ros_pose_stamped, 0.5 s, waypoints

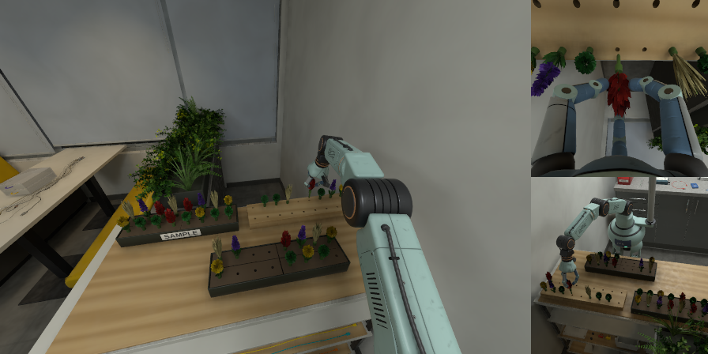R 721 -170 164, 37 0 -93, 47 86 18, 33, tips 0 -26 146, 21 12 145, -21 12 145. Base. Camera 61 192 660, 82 -16 -54, -19 -98 0
pose: {position: {x: 0.7213, y: -0.1698, z: 0.1642}, orientation: {x: 0.256, y: 0.948, z: 0.048, w: 0.184}}
gripper: {position: 0.0332}
thumb: {thumb_x: 0.0000, thumb_y: -0.0258, thumb_z: 0.1457}
index: {index_x: 0.0210, index_y: 0.0118, index_z: 0.1455}
middle: {middle_x: -0.0209, middle_y: 0.0116, middle_z: 0.1452}
base: {forward: 0.0000, left: 0.0000, turn_left: 0.000}

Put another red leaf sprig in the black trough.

pose: {position: {x: 0.6296, y: -0.0511, z: 0.1884}, orientation: {x: 0.256, y: 0.948, z: 0.048, w: 0.183}}
gripper: {position: 0.0180}
thumb: {thumb_x: 0.0000, thumb_y: -0.0218, thumb_z: 0.1441}
index: {index_x: 0.0151, index_y: 0.0086, index_z: 0.1432}
middle: {middle_x: -0.0153, middle_y: 0.0085, middle_z: 0.1431}
base: {forward: 0.0001, left: 0.0001, turn_left: 0.000}
